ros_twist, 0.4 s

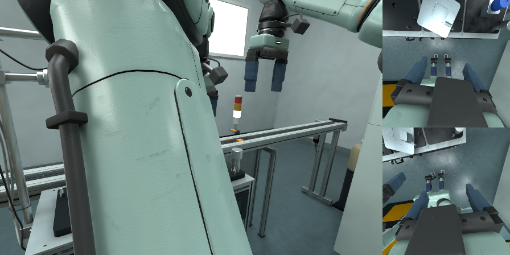R 297 -210 1213, 0 0 -100, 0 -100 0, 94. L 343 -14 1121, 15 -8 -99, -16 -99 5, 90. Camera -56 225 1233, 83 -50 -25, -51 -86 3

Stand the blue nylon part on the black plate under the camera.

right_twist: {linear: {x: 0.000, y: 0.000, z: 0.000}, angular: {x: 0.00, y: 0.00, z: 0.00}}
right_gripper: {position: 0.094}
left_twist: {linear: {x: 0.132, y: -0.156, z: -0.080}, angular: {x: -0.19, y: -0.43, z: -0.43}}
left_gripper: {position: 0.087}
